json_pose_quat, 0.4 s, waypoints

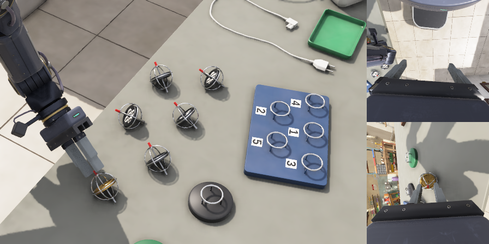R 383 -374 52, -10 -82 -57, -19 58 -79, 30. L 372 -8 310, 0 0 -100, 0 100 0, 110. Camera -130 -923 1080, 54 36 -76, 61 -79 7
{"right": {"position": [0.383, -0.374, 0.052], "rotation": [0.087, 0.064, -0.884, 0.456], "gripper": 0.030}, "left": {"position": [0.372, -0.008, 0.310], "rotation": [0.001, 0.000, -1.000, -0.001], "gripper": 0.110}}

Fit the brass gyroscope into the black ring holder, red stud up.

{"right": {"rotation": [0.086, 0.064, -0.884, 0.456], "gripper": 0.000}, "left": {"rotation": [0.000, 0.000, -1.000, 0.000]}}
